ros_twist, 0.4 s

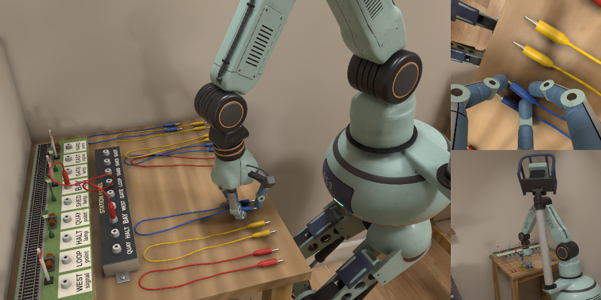R 325 106 16, -19 0 -98, 98 0 -19, 26, tips 0 -33 147, 12 6 147, -14 7 146. Base. Camera 557 744 612, -24 -80 -55, -96 29 0

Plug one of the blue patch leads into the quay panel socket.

twist: {linear: {x: 0.002, y: 0.001, z: 0.004}, angular: {x: 0.00, y: 0.74, z: 0.00}}
gripper: {position: 0.025}
thumb: {thumb_x: 0.000, thumb_y: 0.000, thumb_z: 0.000}
index: {index_x: 0.000, index_y: 0.000, index_z: 0.000}
middle: {middle_x: 0.000, middle_y: 0.000, middle_z: 0.000}
cmd_vel: {linear: {x: 0.000, y: 0.000}, angular: {z: 0.000}}
